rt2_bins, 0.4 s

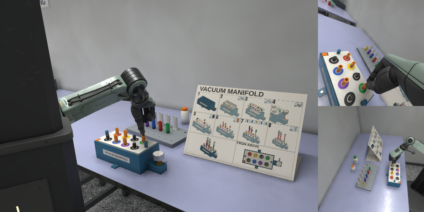R 209 -404 143, 6 -4 -100, 85 -53 7, 0, tips 18 48 149, 23 62 150, 8 52 88, -14 48 78. Base. Camera -722 -107 545, 88 -35 -31, -39 -92 -6

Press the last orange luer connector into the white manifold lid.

0 127 126 110 128 128 128 254 128 127 128 128 129 128 128 128 129 128 128 129 128 128 128
